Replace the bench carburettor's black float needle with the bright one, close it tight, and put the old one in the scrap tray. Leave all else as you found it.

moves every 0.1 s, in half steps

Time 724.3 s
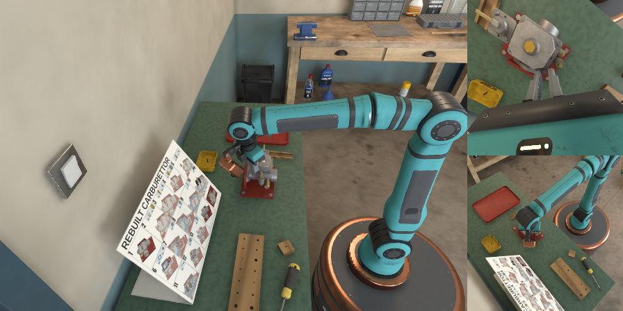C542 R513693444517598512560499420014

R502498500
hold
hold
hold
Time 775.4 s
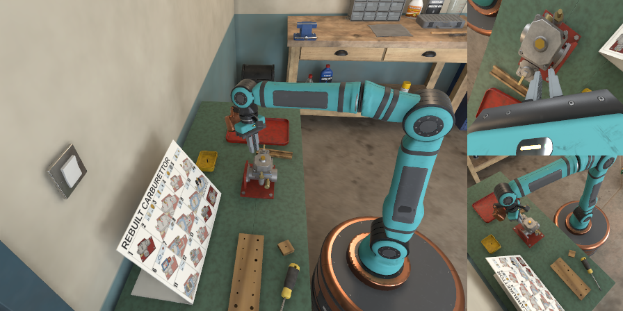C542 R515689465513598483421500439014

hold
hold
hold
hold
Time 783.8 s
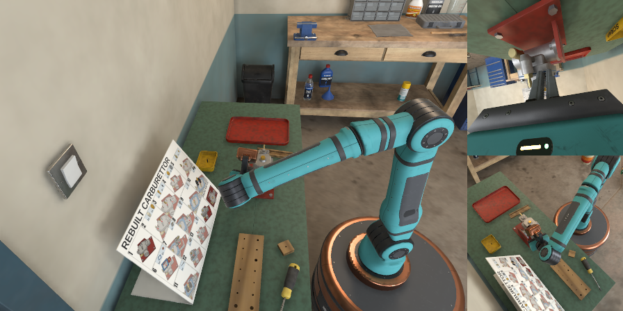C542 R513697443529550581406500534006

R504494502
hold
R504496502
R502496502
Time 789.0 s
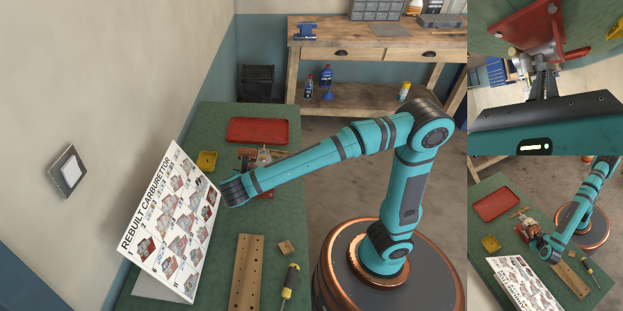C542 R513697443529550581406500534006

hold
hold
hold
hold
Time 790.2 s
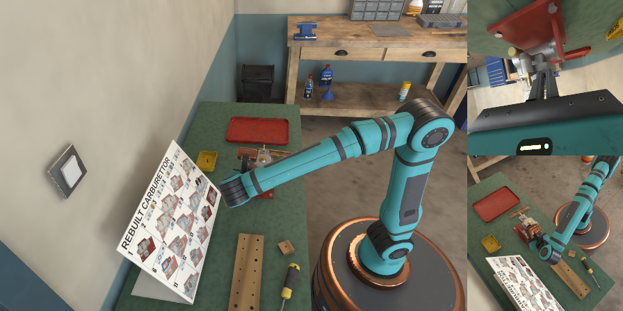C542 R513697443529550581406500534006

hold
R502494504
R504492504
hold
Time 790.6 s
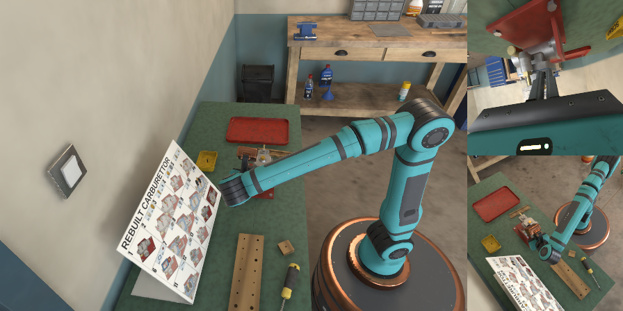C542 R514696444529550581406500534006

R504492502
R502492500
hold
R502492502
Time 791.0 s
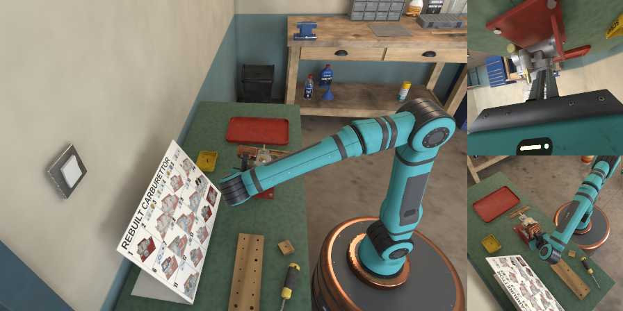C542 R514695444529550581406500534006

R502494502
hold
hold
hold
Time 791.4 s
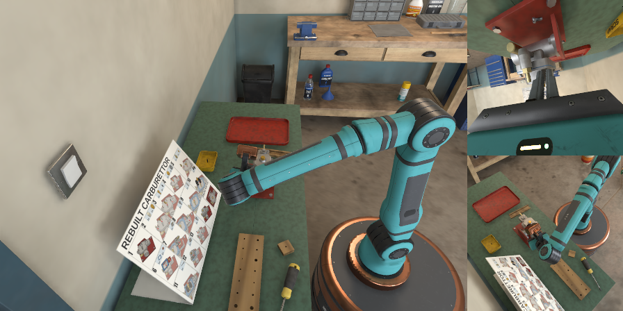C542 R514695444529550581406500534006

hold
hold
hold
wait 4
R499488490
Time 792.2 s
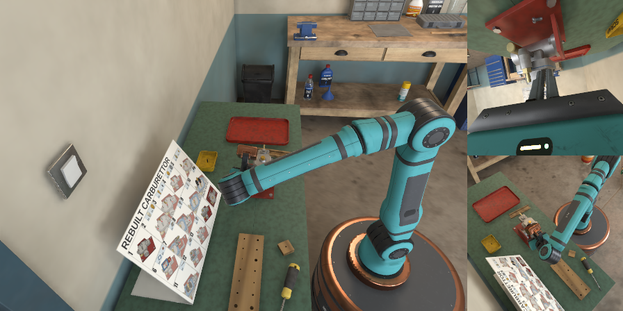C542 R514695444529550581406500534006

R494478479494500503500
R488470465477500509500
R485464457454500517500
R485462453430502526500
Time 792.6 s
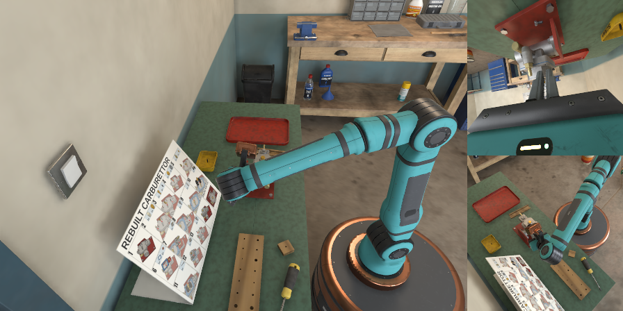C542 R512691439527560575406500534006

R487460451417502531534
R489468455417500531500
R494476462421500529500
R497486470427500528500
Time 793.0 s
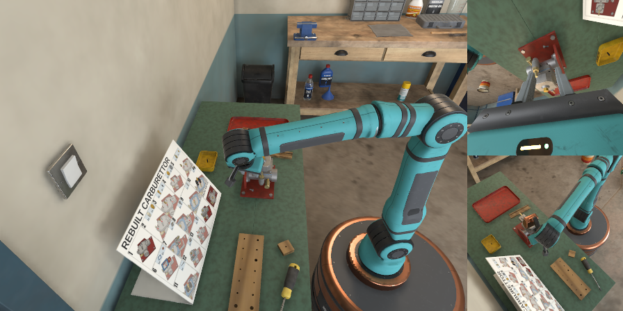C542 R509685431514591538406500534040

R497490474428500526500
R499492476429500528500
R499492476432500525500
R502492482442502522500
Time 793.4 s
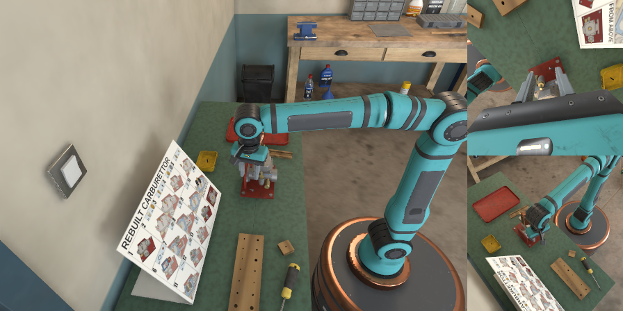C542 R509684426499600496406500534040

R501492486458502517500
R501496494475500509500
hold
hold
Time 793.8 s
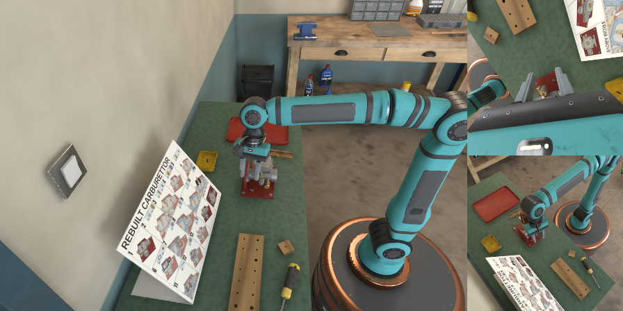C542 R508684424492597477406500534040

hold
hold
hold
hold
R502496500
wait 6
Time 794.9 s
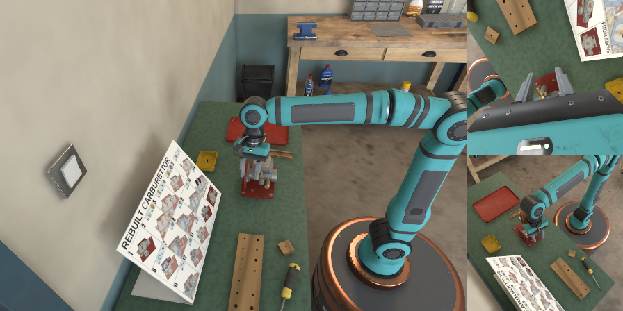C542 R508683424492597477406500534040

R506492495510484499500
R511488489520464496500
R515488488524434497500
R515496492518410498500
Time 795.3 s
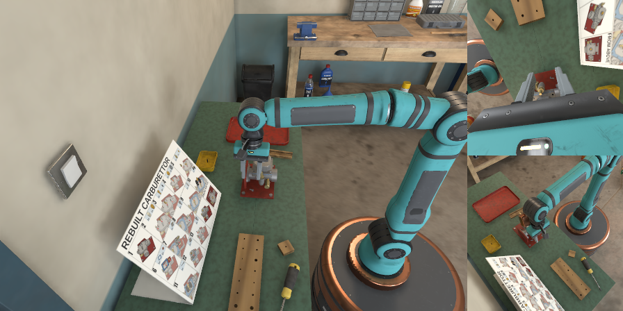C542 R510682423497599485401500516040

R514506502506390499500
R515518508496378496490
R516524514489372493500
R514526519487366491500
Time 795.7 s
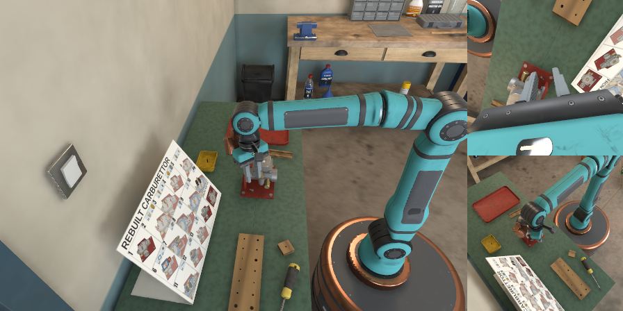C542 R512685424510599487420501441030

R512526521487364487500
R511528523490360485500
R509528523494358485500
R507526525498356484500
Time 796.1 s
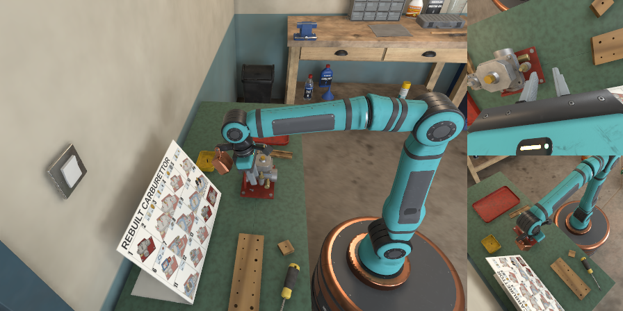C542 R513691428526596498491500400030

R505526526502356484500
R501528524504358483500
R498528522508360485500
R496528521511362487500
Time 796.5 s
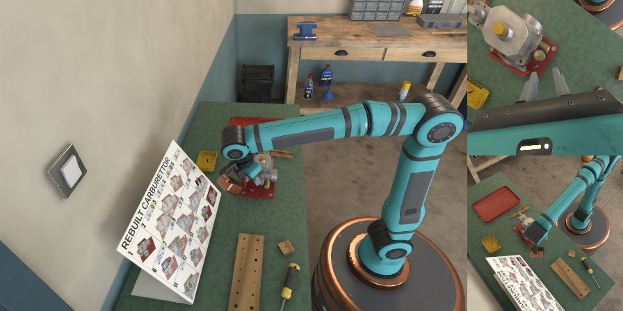C542 R513696432526593525570500428030

R490538521521388486500
R484554524530424483500
R480566524535462484500
R484564524531486487500
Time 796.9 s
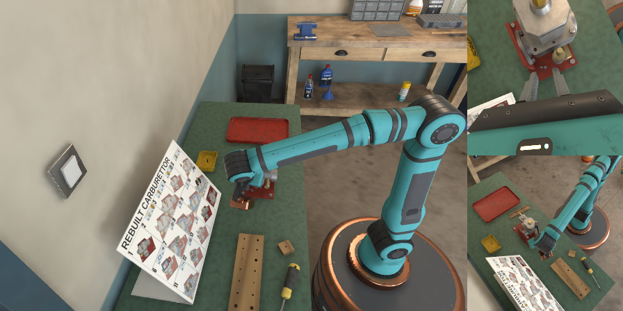C542 R510706436518585550594500466030

R496550523523496491500
R504540522515500494500
R508526515510500497500
hold
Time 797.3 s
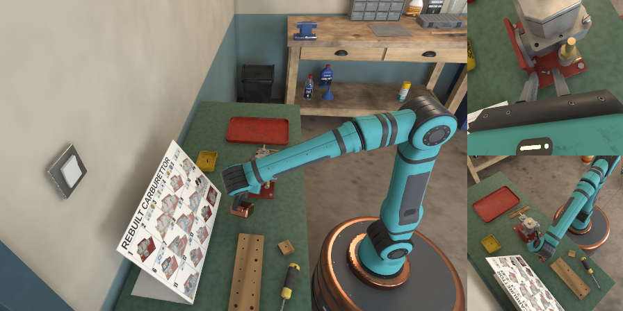C542 R510713439521579558594500466030

hold
hold
hold
hold
R502498502
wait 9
R502502504500500500493
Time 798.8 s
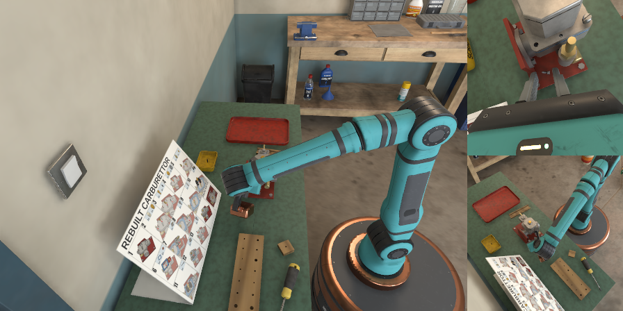C542 R510713440521579558594500466030

R505508508
R505514512
R508518515
R508516515
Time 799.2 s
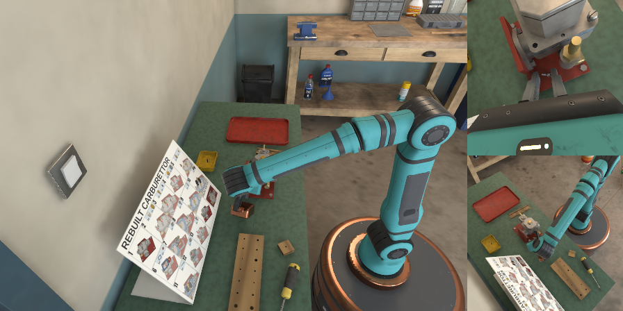C542 R511716441521579558594500466023

R505514513
R505508510
R505506506
R505504506
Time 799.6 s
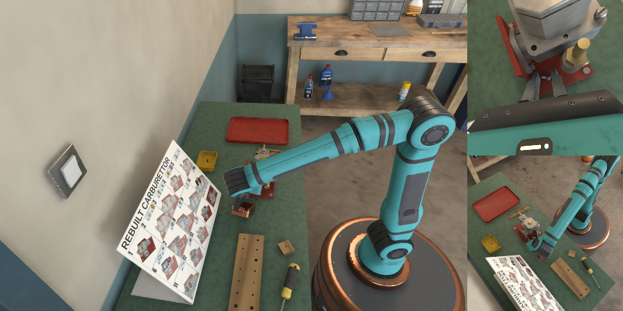C542 R511718443521579558594500466023

hold
R502502504
hold
hold
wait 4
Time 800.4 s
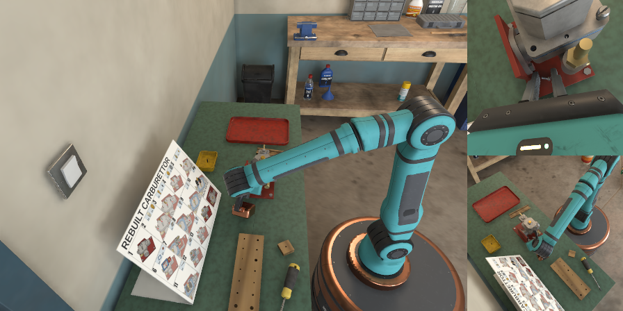C542 R512718443521579558594500466023

R502498502498500500497
hold
R502498502500500500497
hold
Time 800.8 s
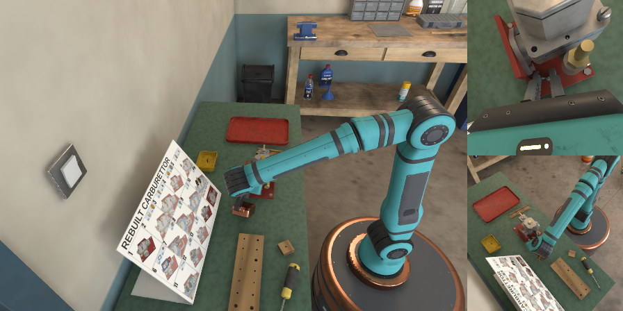C542 R511718443521579558594500466018

hold
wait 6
R502494498
R502488496
R501478490
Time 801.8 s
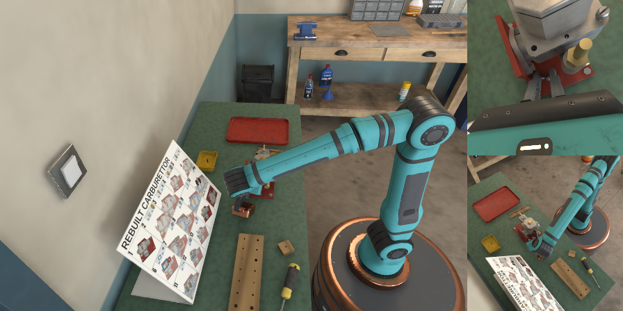C542 R511718443521579558594500466018

R498470484
R497462472
R496456462498504502500
R507458451494520503500
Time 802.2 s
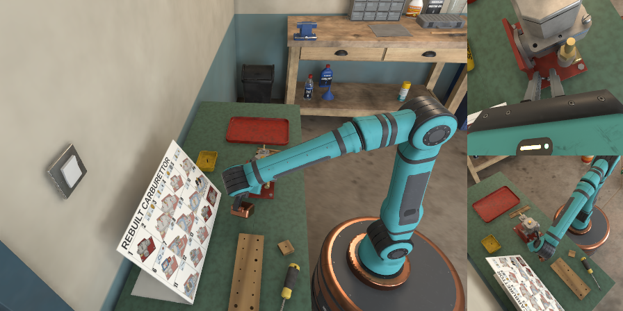C542 R511712439521579558594500466018

R518464444488538505500
R534478438483564510500
R546492437480582516500
R551500434478594520500
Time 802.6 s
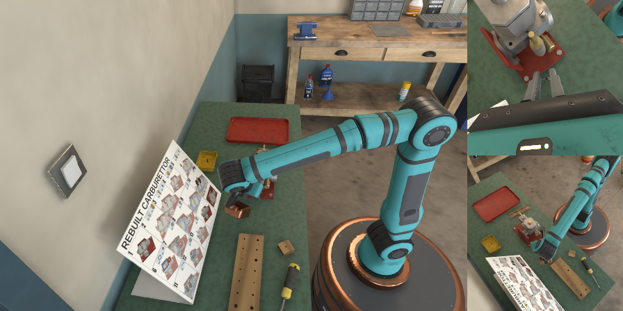C542 R515708428533584543579501438018

R553504432480596522500
R553504430483598526500
R555504430487598528500
R553504428491598529500
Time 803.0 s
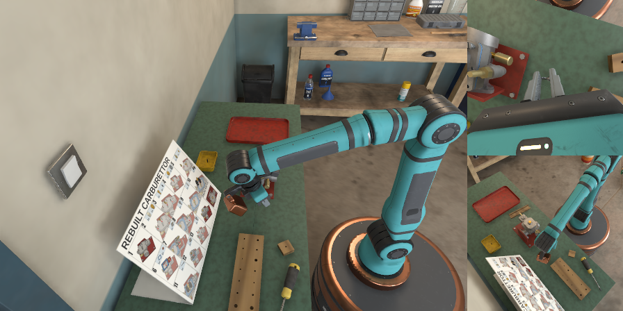C542 R524709416535593513532501405018

R549506430495594529500
R540520441497578525500
R530534459500558518500
R518544476499534510500
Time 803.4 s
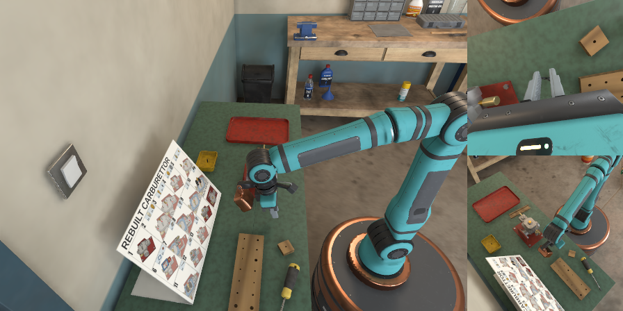C542 R531712406523597496483500401018

R507542489501516506500
R504528498
hold
hold
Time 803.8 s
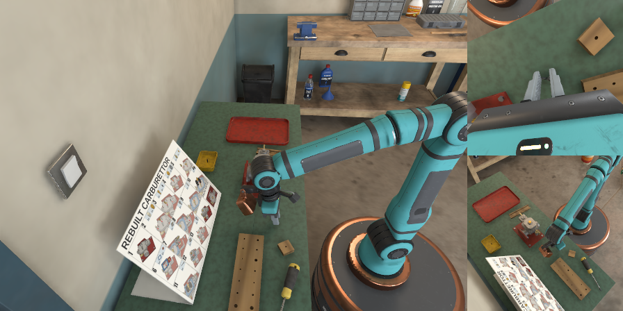C542 R532718404520598495476500403018

R502496500
hold
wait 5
R502502502
R502504502
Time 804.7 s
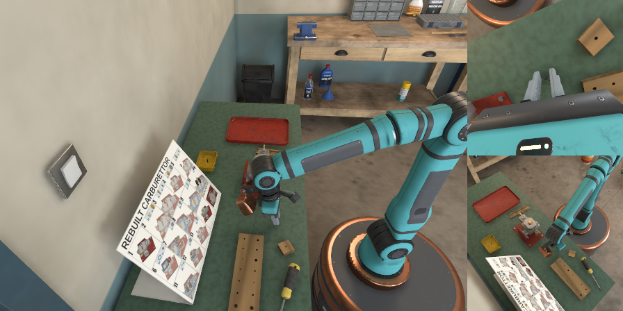C542 R532718404520598495476500403018

R502508502
R502506500
R502508500
R502506500
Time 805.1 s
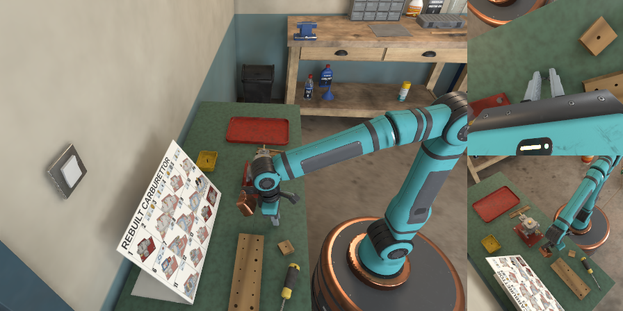C542 R532720404520598495476500403018

hold
R502500500500500500510
hold
hold
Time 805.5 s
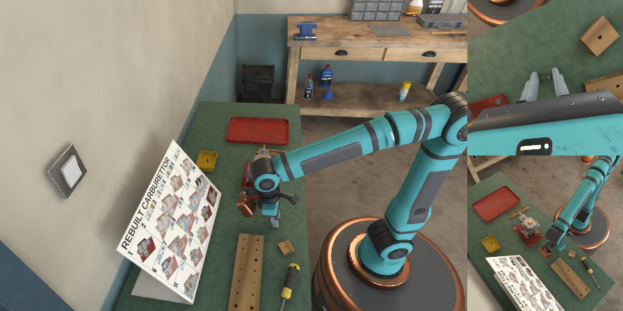C542 R532721404520598495476500403028

R502498502
hold
hold
hold
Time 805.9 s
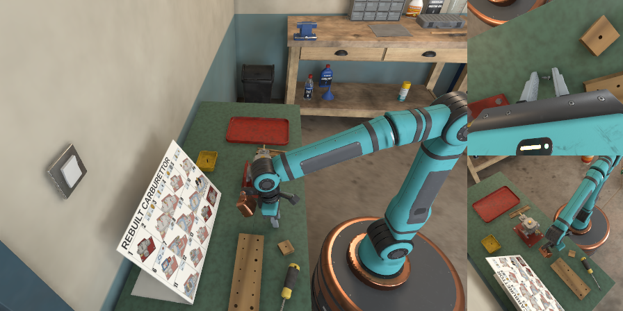C542 R532721404520598495476500403028

R502480500500498500500
R500466500500492502500
R498464498501472510500
R496476496502448520500
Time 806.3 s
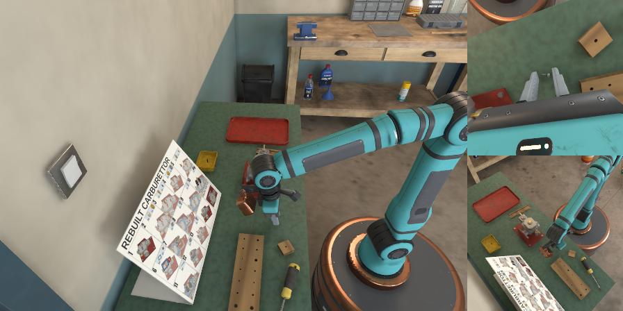C542 R531716404518598497485500401028

R493488495501428526500
R493492495497420528497
R494496497493420529500
R494496497491420527497
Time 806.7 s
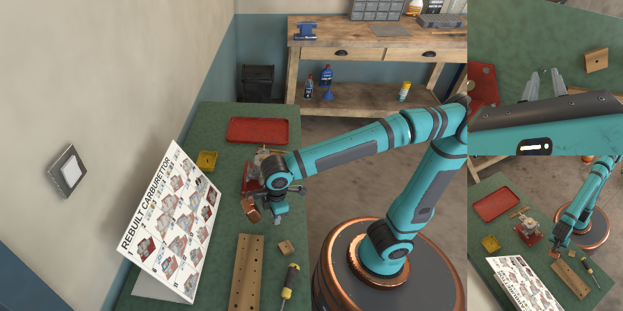C542 R530715403502600500532499405022

R494496497487420528500
R493496495485420526497
R496496496482420524500
R496496496480422520497
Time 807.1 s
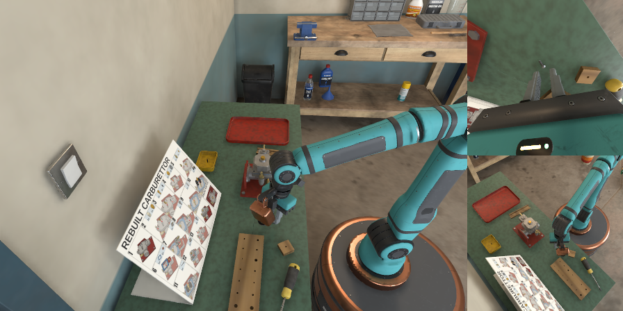C542 R528715402489599488573500431016

R498496496482434516500
R498496498485450510500
R500496498490470505500
R502498500496486502500
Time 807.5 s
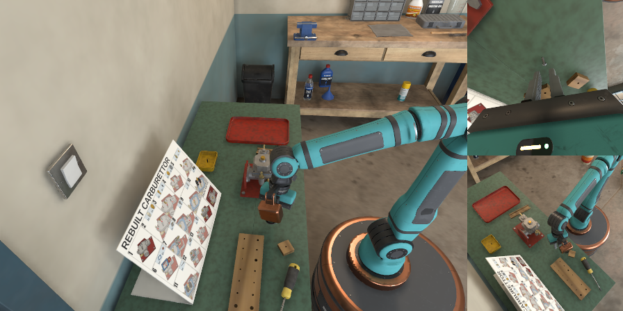C542 R528715402489597477589500455016

hold
hold
R502496500
hold
hold
R502498500
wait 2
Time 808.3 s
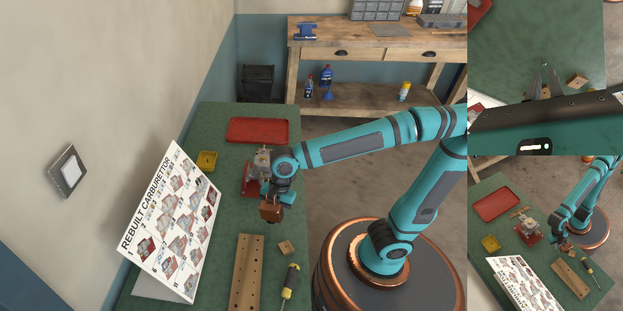C542 R528715402488597477589500455016

R502508500500504500500
R502518500500508500500
R502526500500508500500
R502526498500506500500
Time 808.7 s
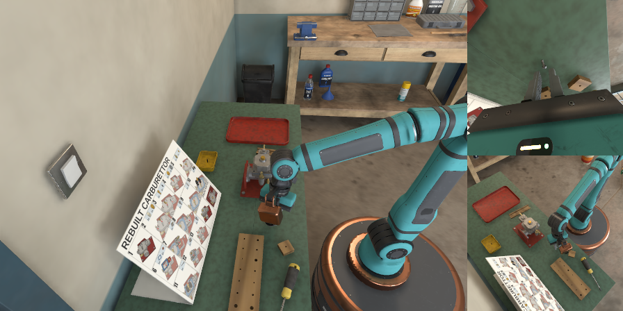C542 R528718402488597477588500452016

R502520500500504500500
R502514500
hold
hold
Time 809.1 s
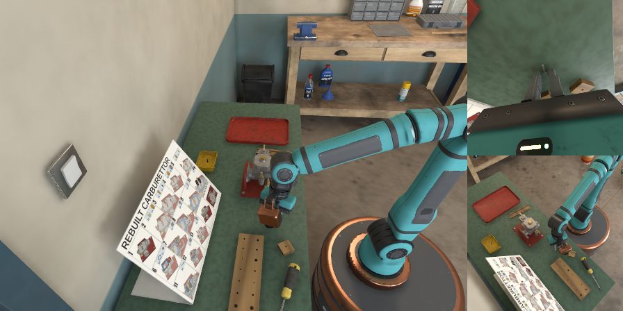C542 R528721402487597477587500451016

R502498500
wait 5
R502498500
R502498500500500500497
hold
hold
R502498500500500500497
